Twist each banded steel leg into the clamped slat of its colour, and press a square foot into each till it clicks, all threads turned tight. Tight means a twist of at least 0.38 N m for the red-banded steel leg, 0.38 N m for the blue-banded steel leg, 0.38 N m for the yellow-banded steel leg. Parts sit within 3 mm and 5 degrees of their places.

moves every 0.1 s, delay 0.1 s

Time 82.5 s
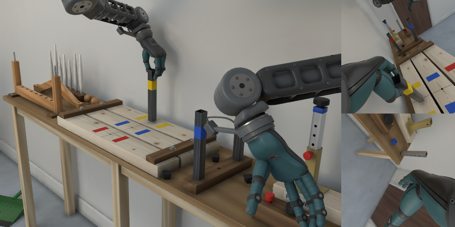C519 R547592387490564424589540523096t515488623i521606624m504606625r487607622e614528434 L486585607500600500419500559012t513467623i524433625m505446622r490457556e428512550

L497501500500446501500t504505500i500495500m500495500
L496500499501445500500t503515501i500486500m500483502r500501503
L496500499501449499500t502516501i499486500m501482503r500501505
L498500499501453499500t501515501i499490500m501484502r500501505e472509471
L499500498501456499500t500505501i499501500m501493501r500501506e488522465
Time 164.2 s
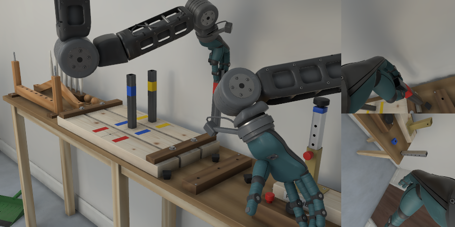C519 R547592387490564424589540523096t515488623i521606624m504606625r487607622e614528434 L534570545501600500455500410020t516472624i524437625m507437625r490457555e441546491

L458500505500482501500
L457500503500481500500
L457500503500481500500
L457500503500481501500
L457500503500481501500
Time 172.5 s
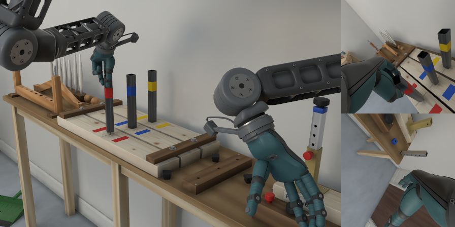C519 R547592387490564424589540523096t515488623i521606624m504606625r487607622e614528434 L447583570500600500538500407011t517466623i525433625m506446619r490460563e408535470

L500500504500540499500i494531487m500504500e445466516
L500501505500549499500t503459476i493533486m500499503r500500497e434452529
L501501505500551499500i493532486m500499502e439445540
L502501504500550499500r500499497e456451540
L503501504500546499500e469456543
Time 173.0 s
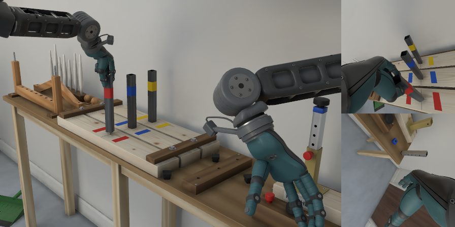C519 R547592387490564424589541523096t515488623i521606624m504606625r487607622e614528434 L447583572500600500458499409010t518466623i524433626m505449620r490460559e380512484

L504501503500540499500e475453551
L504501502500537499500i495534485r500499499e483454554
L504501502500535500500e493467544
L504501501500534500500t502458475m501498502r500499499e502488529
L504501500499534500500e507506516
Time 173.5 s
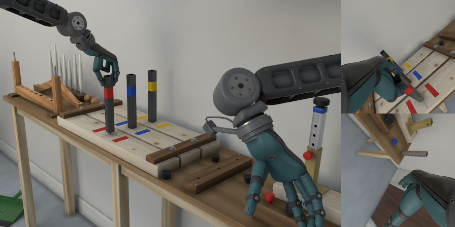C519 R547592387490564424589540523096t515488623i521606624m504606625r487607622e614528434 L448583573499600500411499455010t518466623i526433626m506449620r490458557e373494506

L505501500499538499500
L506501498499546499500
L507501497500552499500
L508501496499554499500t501459475r500499499
L507501495499552500500
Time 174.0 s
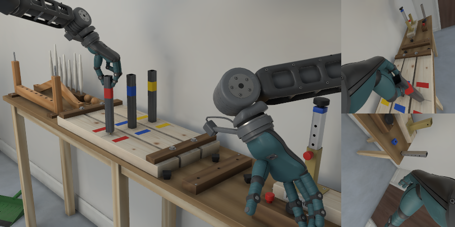C519 R547592387490564424589540523096t515488623i521606624m504606625r487607622e614528434 L450583574500600501406499535010t517466623i526433626m506448621r490457556e383507515

L506501494499548500500m500498501
L504500494499530500500t500475489i496519493m500499500
L502500495499497500500t501497499i499502500m501500500r500501501
L501501496499469500500t501502500i500498500m500498500
L499501497500455500500t501503500i500495500m500496501
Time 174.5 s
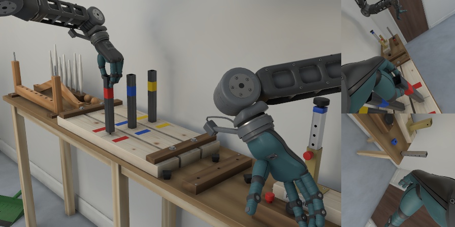C519 R547592387490564424589540523096t515488623i521606624m504606625r487607622e614528434 L451583573499600500416499554014t515470623i526434626m506448621r490458556e386510519

L496501498500449500500t502507500i500490500m500487502r500501502
L495501499500448500500t502513500i499489499m500477503r500501505
L496501500500450500500t502514501i498494500m500475503r500502506
L497499500501456500500t501511501i498499500m500485502r500501506
L498498500501461499500t499502500m500497501r500501505e490490480
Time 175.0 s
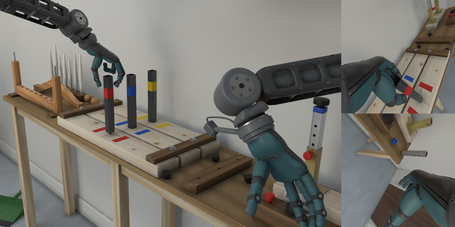C519 R547592387490564424589540523096t515488623i521606624m504606625r487607622e614528434 L449584573499600499405499468048t516485624i524423626m506421625r490460562e374496507

L500499499500464499500t499498500m500503501e500518463
L501501497500463499500t499496500r500500502e510537451
L499501498500462500500
L498500499500460501500
L498500499500456501500
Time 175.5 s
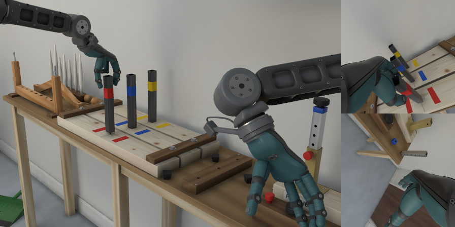C519 R547592387490564424589540523096t515488623i521606624m504606625r487607622e614528434 L448583572501600499448500415043t515482624i524424626m506424626r490460566e381514483

L500500498500453501500
L501500497500450501500
L502499498500448501500t500498500i500502500m500502500
L504499497500447501500t500489498i499506499m500506498r500500499e576534488
L504499497500449501500t500493500i500509500m500508500r500500501e547522511
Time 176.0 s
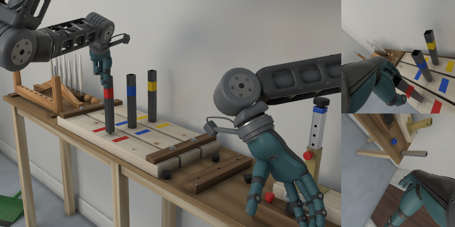C519 R547592387491564424589540523096t515488623i521606624m504606625r487607622e614528434 L447584571501600500538499407038t515479624i524426625m506426625r490460566e419538464

L503499498500455502500t500490500i500512500m500512500e524514525
L502499499500466502500t500492501i500511500m500510501r500500501e512509527
L503500500499482500500t500491501i500503500m500505500
L502501499499495500500t500503500i500499499m500505500
L502501499t502486495i498512497m500507497r500500498
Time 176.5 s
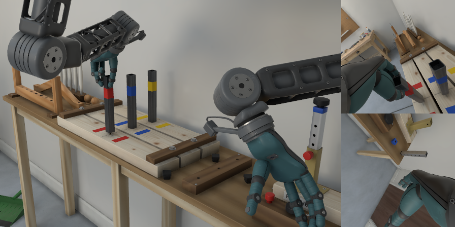C519 R547592387490564424589540523096t515488623i521606624m504606625r487607622e614528434 L448583570500600500578500438020t515470625i524433626m506437626r490460566e426542472

Lt504469485i497522492m500515492r500500497
L501500500t506456475i496529489m499520488
L501500500500501500500t506460477m499515491r500500497
L500500502500514500500t506459476i495530487m499510495r500500497e480494498
L499500503500530499500i495531486m499507497
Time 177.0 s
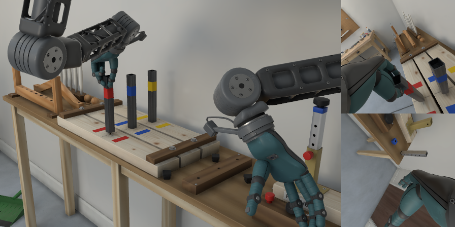C519 R548592387490564424589540523096t515488623i521606624m504606625r487607622e614528434 L448584570500600500573500432009t515466623i523433626m505450619r490460562e423542472

L497500504500545499500i496532486m501503499r500500497e438473498
L497501505500555499500m501500500e425460507
L498501506500558499500t503459475i496533485m501499501r500499497e423450520
L500501506500555499500e430444534
L501501505500551499500e442442543
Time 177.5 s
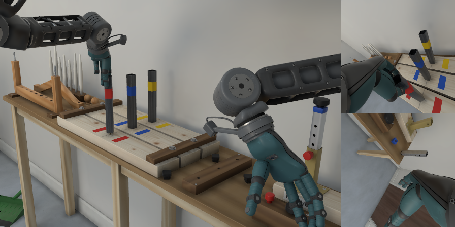C519 R547592387490564424589541523096t515488623i521606624m504606625r487607622e614528434 L447583571500600500489500401009t518466623i523433626m506451620r490459558e387520478

L502501505499548499500t502459475r500499498e461451542
L504501504499546499500e473455546
L505501503500541499500t501460476m500499501
L504501502500535499500r500499499
L504501502500531500500
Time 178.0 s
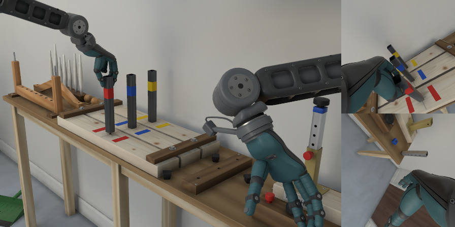C519 R547592387490564424589541523096t515488623i521606624m504606625r487607622e614528434 L448583573500600500423500436009t518466623i523433626m505451620r490458556e372495502

L503501502500530500500e503493522
L504501501500533500500t501460476m500498502
L505501500500538500500
L506501499499540499500
L507501498499546499500
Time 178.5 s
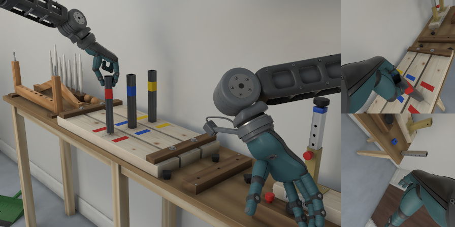C519 R547592387490564424589540523096t515488623i521606624m504606625r487607622e614528434 L449583574500600500400500492009t517465623i523432626m505450621r490457556e376499510

L508501497500555500500
L508501496500557500500
L507501495499554500500t501461477i497531487
L505500495499528500500t499480492i499517495
L503501496499489500500t500501500i501500500m500499500
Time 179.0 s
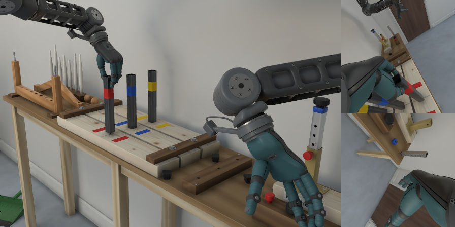C519 R547592387490564424589540523096t515488623i521606624m504606625r487607622e614528434 L450584574500600501427499568009t517466623i521432626m505451621r490457556e389510522

L500501497499460500500t500502500i502498500m500497500
L498501498500447500500t501503500i499495500m500495501
L497501498500447501500t501510500i499488499m500482502r500501503
L496500498500453500500t501515500i500487499m501474503r500502506
L496500499501457500500t500515500i501493499m501473502r500502508
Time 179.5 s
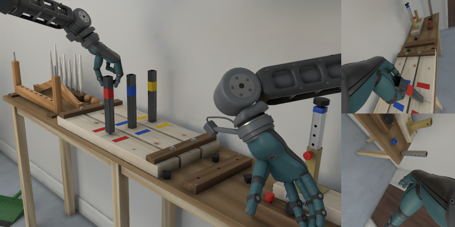C519 R547592387490564424589540523096t515488623i521606624m504606625r487607622e614528434 L449584573499600499400499491034t516477623i523422626m505434623r490458558e376500509

L497500500501461500500t500508501i501501500m501487502
L500499499501464499500t499501501i501505500m500499501r500501504e493497480
L501499498500466499500t499497501i500504500m500504501e501522463
L500501497500465499500r500500502e510539451
L499501499500460500500t500498500
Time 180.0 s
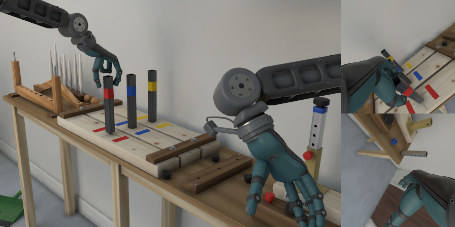C519 R547592387490564424589540523096t515488623i521606624m504606625r487607622e614528434 L449584573500600499428500431044t515483625i524424625m506424625r490460565e374503495

L498500499500456501500
L499500498500453501500
L500500498500451501500
L501500497500449501500t500499500
L502499497500445501500t501490499i500505500m500505499r500500499
